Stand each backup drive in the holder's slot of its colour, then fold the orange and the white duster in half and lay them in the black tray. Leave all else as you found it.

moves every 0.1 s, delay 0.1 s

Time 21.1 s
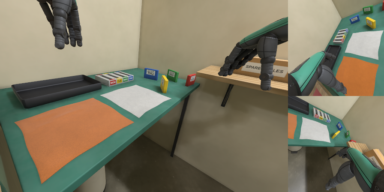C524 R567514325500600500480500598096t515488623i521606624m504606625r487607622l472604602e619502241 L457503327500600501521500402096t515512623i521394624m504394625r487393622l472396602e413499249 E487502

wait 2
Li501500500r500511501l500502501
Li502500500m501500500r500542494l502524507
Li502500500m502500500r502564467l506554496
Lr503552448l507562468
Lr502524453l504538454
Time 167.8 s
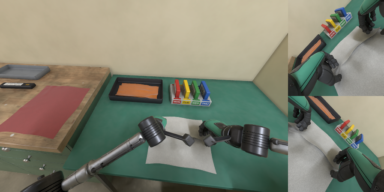C542 R567619314502600502494498600029t515525624i521568626m504569626r488569622l472570610e628540236 L517620318499600501470501405028t515475624i521432625m504432625r487431621l472429609e436602263 E506538

R499505500
hold
L500502501
hold
Rt500502501i500498500m500497500r500498500l500498500 Lt500498500i500502500m500502500r500502500l500502500
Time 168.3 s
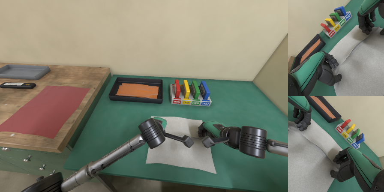C542 R567621314502600502494498600029t515525624i521568626m504569625r488569622l472570610e628540237 L517622318499600502470501405028t515475624i521432625m504432625r487431621l472429609e436602262 E506538

Rt501503500m500499500r500494500l500494500 Lt501496500m500501500r500506500l500506500
R500501499t501510498i500494499m500497499r500493500 Lt501490498i500506499m500503499
R501502499t502517495i500490497m500495498r500494500l501494499 Lt502483496i500509498m500504499r500505500l501505500
Rt502518495 Lt502482495i500509497m500505498r500503500
Ri500494498m500496499r500498500 Li500508498m500504499r500503500l500502500
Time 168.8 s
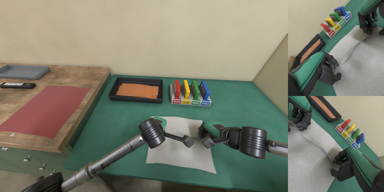C542 R567621314502600502494498600016t515533623i521562624m504565625r488562622l472564609e628540237 L517622318499600502470501405017t516467623i521435625m504435625r487437621l472435609e436602262 E506538

Rm500497500r500498500l500499500 L499501499t500494498i500506498l500502500
Ri500497500m500497500r500498500l500498500 Lm500502500r500502500l500502500
R500500498i500497500r500498500 Li499505499m500502500r500502500l500502500
R500500498t500503500i500496500m500497500r500498500l500498500 Lt500498500l500502500
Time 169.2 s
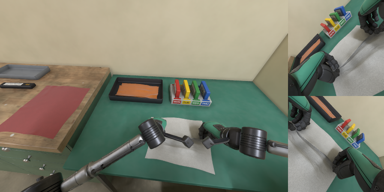C542 R567621314502600502494498600002t516543620i521558623m504561624r488560622l473562609e628540237 L517622318499600502470501405002t517457620i521440623m504439624r487440621l472438609e435602262 E506538

Rt500504499i500495499r500498500l500498500 Lt500497500i500505499m500502500r500502500
R500500499t500505499m500498500r500498500l500498500 Li500506499m500502500l500502500
Rt500506498i499494498m500497499r500497500l500497500 Lt500496499m500503500r500502500l500502500
Lt500495499i500507499r500502500l500502500
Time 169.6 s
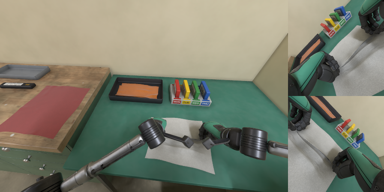C542 R567621313502600502494498600000t516543621i521557624m504558624r488557622l473559609e628540237 L517622318499600502470501405001t517456621i521441624m504441624r487442621l472440609e435602262 E506538

R500501498m500498500r500498500 Lt500495498m500503499r500502500l500502500
Ri500493498 Lt500494498i499507498r500502500l500502500
Rt501506498 Li499508497m500504499r500502500l500502500
R500500499r500499500l500499500
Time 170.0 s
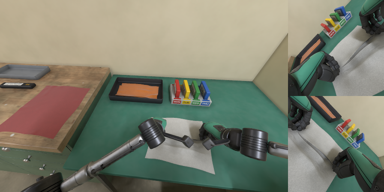C542 R567621313502600502494498600000t516543621i521557624m504556624r488555622l472557609e628540236 L517622318499600502470502405000t517456621i521442625m504442624r487445621l472443609e435602262 E506538

Rt501507498m500498500 L499502499t500494498l500501500
Ri499492498r500499500 Lm501503499r500501500l500501500
Rr500499500l500499500
Rt500508497i499491498m500498499r500499500l500498500 Lt500493497i500508497r500501500
Rm500498499r500498500 Lm500504499
Ri500491497m500498499
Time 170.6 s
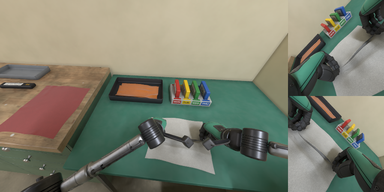C542 R567621313502600502494498600000t516543622i521556625m504555624r488553622l472555609e628540236 L517622318499600502470502405000t516456621i521442625m504443624r487447621l472445609e435602262 E506538

Rt501509497
Rm500498500 Ll500501500
Rl500499500 Li499509498
Ri499491497r500499500
Rt500510496m500498499 L500501499r500501500
R500499499 L500499499499500501500t500493498m500504499
R500497500i499490496 L500497499i500509497
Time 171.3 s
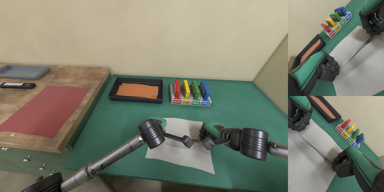C542 R567621313502600502494498600000t516543622i521556625m504554624r488551622l472553609e628540236 L517621318499600502470502405000t516455621i521443625m504444624r487447621l472446609e435602262 E506538

R501495500 L500494499r500501500l501501500
R500492500l500499500 L500492500t501492497i500508497m501504498r500502500l501502500
R500491500 L500492500
R500493500 L500493500
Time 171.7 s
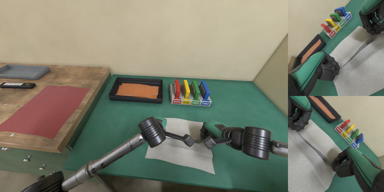C542 R567619312502600502494498600000t516544622i520556625m504554624r488551622l472553609e628540235 L517619318498600501470501405000t516454621i521446625m504446624r487448621l473446609e436602263 E506538

Lm500503499
R500499501
hold
hold
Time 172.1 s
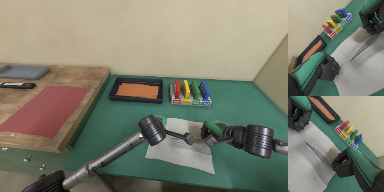C542 R567617312502600502494498600000t516544622i520556625m504554624r488551622l472552609e629540235 L517618318499600501470501405000t516454621i522446625m504446624r487450621l473448609e437601263 E506538

hold
L500494500
L499488500t501497499i499505498m500501499r500498500l499498500
L497486501t500508502i500496500m500494500r500491501l500495500
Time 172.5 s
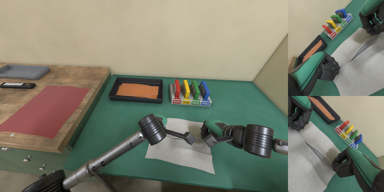C542 R567617313502600502494498600000t516544622i520556625m504554624r488551622l472552609e629540235 L517616318499600501470501405000t516454621i522446625m504446624r487450621l473448609e437601264 E506538

L494487503t499511503m500495501r500492500l501494500
L491490504t500516503i500490500m500490501r500490500l501492500
L490495504t500517502i499486501m500488501r500488500l500489500
L494498502t500514501i499487501m500488500l499486500
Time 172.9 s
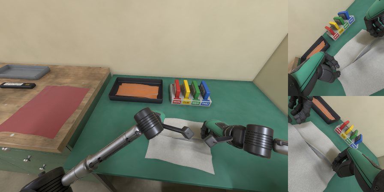C542 R567617313502600502494498600000t516544622i520556625m504554624r488551622l472552609e629540235 L513611319499600501470501405018t515469624i521436625m504436625r487437621l473438609e436601265 E506538

Lr500491500
L500500500m500497500l500493500
hold
hold
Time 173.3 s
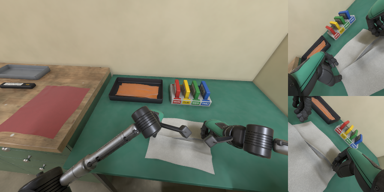C542 R567617313502600502494498600000t516544622i520556625m504554624r488551622l472552609e629540235 L513611319499600501470501405034t515477625i521429626m504429625r487429621l473427609e436600265 E506538

hold
L500506497
L500512494
L500514495
L500512497
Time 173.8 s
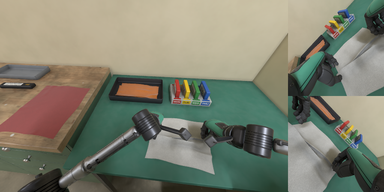C542 R567617313502600502494498600000t516544622i520556625m504554624r488551622l472552609e629540235 L513614318498600501470501405034t515478625i521429626m504429625r487428621l473426609e435601264 E506538

L500511499e495500498
L500510500
L500510500
L500510500
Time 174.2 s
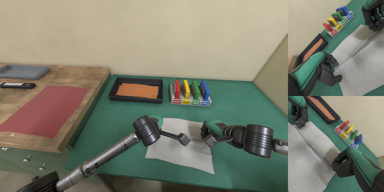C542 R567617313502600502494498600000t516544622i520556625m504554624r488551622l472552609e629540235 L513619318499600501470501405034t515478625i521429626m504429625r487428621l473426609e433601262 E506538

L500506500
hold
hold
L500500498t500498500i500503500m500502500r500502500l500502500
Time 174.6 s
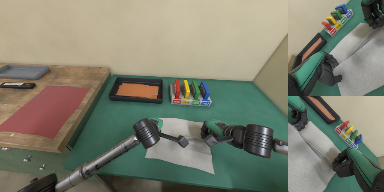C542 R567617313502600502494498600000t516544622i520556625m504554624r488551622l472552609e629540235 L513621318499600501470501405034t515478625i521429626m504429625r487428621l473426609e432602261 E506538

Lt500495500i500504500m500503500
L500500497t500495499i500503499m500501500r500506500l500506500
L499501497t501488497i500506498m500502499r500506500l500506500
L499500497t502483496i500509498m500504499r500506500l500506500
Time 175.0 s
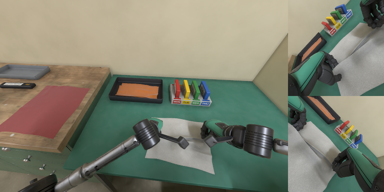C542 R567617313502600502494498600000t516544622i520556625m504554624r488551622l472552609e629540235 L513621317499600501470501405027t515473624i521432625m504430625r487432621l473430610e432602261 E506538

L500500498t502484496m500505499
L500500499i500505499
Lt500495498i500504499m500503499r500502500l500502500
Lt499499500m500502500r500503500l500503500
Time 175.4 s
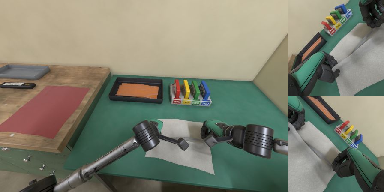C542 R567617313502600502494498600000t516544622i520556625m504554624r488551622l472552609e629540235 L513622316499600501470501405005t517457620i521439624m504435624r487437621l473435610e432602260 E506538

Lt499502501i500501500
Lt499505502i500500501m500500501
Lt499506502i500499501r500502500l500502500
Lt499506502i500498501
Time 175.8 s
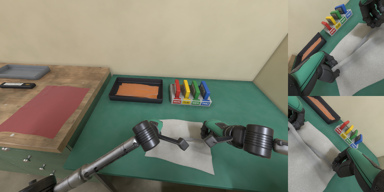C542 R567617313502600502494498600000t516544622i520556625m504554624r488551622l472552609e629540235 L513622316499600501470501405006t516460621i521440624m504437624r487440621l473438609e432602260 E506538

Lt499511503i500495501m500499501r500495500l500495500
Lt500506502i500498501m500500501r500499500l500499500
L500500501t500499500i500501500r500501500l500501500
L500500502t501489497i500505499m500502499r500504500
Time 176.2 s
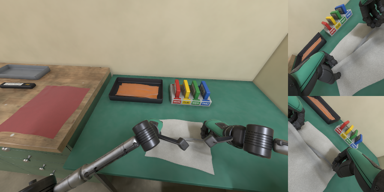C542 R567617313502600502494498600000t516544622i520556625m504554624r488551622l472552609e629540235 L513621316499600501470501405015t515468624i521438625m504437625r487439622l472437610e432602261 E506538

L500500502t502483495i500508498m500503499r500503500l500503500
Li500507498m500503499
Lr500501500
L500498500t501492497i500506498m500502499r500502500l500502500
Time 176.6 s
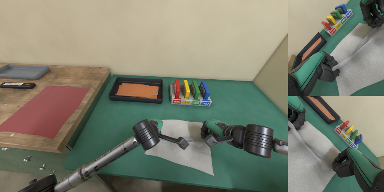C542 R567617313502600502494498600000t516544622i520556625m504554624r488551622l472552609e629540235 L513621317499600501470501405002t516457621i521442624m504440624r487442622l472440610e432602261 E506538

L501495501
L501492501m500502499
L500491502
L500491502
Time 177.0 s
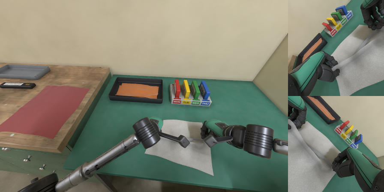C542 R567617313502600502494498600000t516544622i520556625m504554624r488551622l472552609e629540235 L513619317499600501470501405001t516457621i521442624m504440624r487444622l472442610e433602261 E506538

L500491502
L500493502m500502500
hold
L500499500
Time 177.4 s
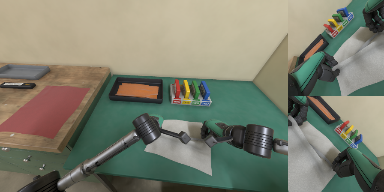C542 R567617313502600502494498600000t516544622i520556625m504554624r488551622l472552609e629540235 L513616318499600501470501405001t516457621i521442624m504440624r487444622l472442610e434601263 E506538

Li499507498m500502499r500501500
Ll500501500
hold
Ri500491497 Lt501491497
Rt500504498i500494498m500501500r500503500l500503501 Lm500502500
Rt500495501i500500499m500505501r500507500l500507501
Rt499489502i500505500m500507501r500507499l500509500 Lm500503499
Rt499489502i500506500m500506501r500508500 Li500508498r500501500l500501500
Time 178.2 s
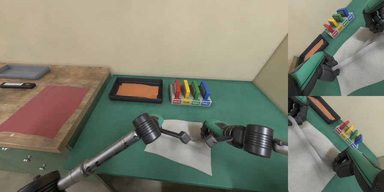C542 R567617313502600502494498600000t515542622i521556625m504556624r488555622l472557610e629540235 L513616318499600501470501405001t516457622i521442625m504441625r487444621l472443610e434601263 E506538

Rr500506500l500506500
Rt500495501i500503500m500503500r500505500l500505500 Lt501490496
Rt500495500i500504500m500505500r500505500l500506500
R499499499t500496500r500504500 Li499508497
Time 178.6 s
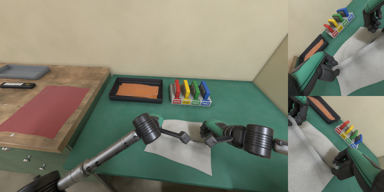C542 R567617313502600502494498600015t515532624i521562625m504561625r488562621l472563609e629540235 L513616318499600501470501405001t516457622i521442625m504441624r487445621l472444610e434601263 E506538

Lm501503499
Rt500497500i500503500m500503500r500503500l500503500
R499498499t500496500i500504500m500504500r500504500l500504500
R499496497m500503500 Lm500503499
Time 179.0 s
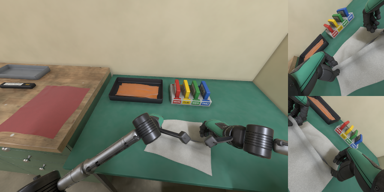C542 R567617312502600502494498600023t515528624i521565625m504566625r488566621l472568609e629540235 L513616318499600501470501405001t516457622i521442625m504441624r487445621l472444610e434601263 E506538

R498495497t500494500i500506500m500506500r500506500l500506500
R497495496t500497500i500503500m500503500r500503500l500503500
R497496496t501492500i500508500m500507500r500508500l501508500
R498497496m500506500
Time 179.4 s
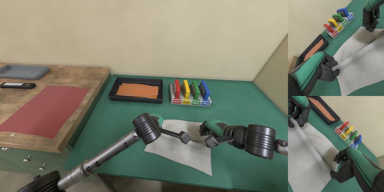C542 R566615311502600502494498600034t514523624i521571625m504572625r488572621l472574609e629539234 L513616318499600501470501405001t516457622i521442625m504442624r487445621l472444610e434601263 E506538

R498499496
R497499497
R498500498
hold
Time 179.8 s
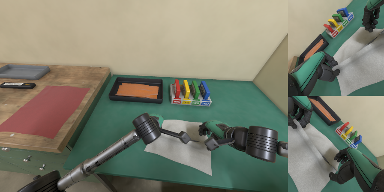C542 R565615310502600502494498600046t515517624i521577625m504577625r488578621l473580609e629539233 L513616318499600501470501405001t516457622i521442625m504442624r487445621l472444610e434601263 E506538

hold
hold
R504504498
R508508497501500500500
R507510497
